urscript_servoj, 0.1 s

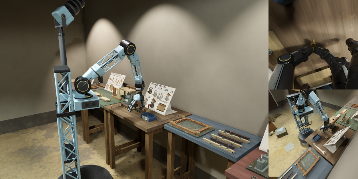R joints 5 49 25 110 -36 34 -124, 640 149 873, -7 -2 -100, -98 20 7, 0, tips 0 -12 175, 30 95 176, 0 9 178, -30 95 176. Torso joints 591. Base. Camera -163 -1633 1564, 38 89 -23, 92 -39 -1
servoj([0.0950, 0.8547, 0.4446, 1.9118, -0.6275, 0.6006, -2.1640])
rq_move(255)
set_thumb([0.000, -0.012, 0.175])
set_index([0.030, 0.095, 0.176])
set_middle([0.000, 0.009, 0.178])
set_ring([-0.030, 0.095, 0.176])
set_torso([0.591])
set_base([0.000, 0.000, 0.0000])

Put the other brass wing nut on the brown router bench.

servoj([0.0877, 0.8630, 0.4364, 1.9108, -0.6346, 0.5883, -2.1563])
set_thumb([0.000, -0.008, 0.174])
set_middle([0.000, 0.001, 0.175])
set_base([0.000, 0.000, 0.0001])
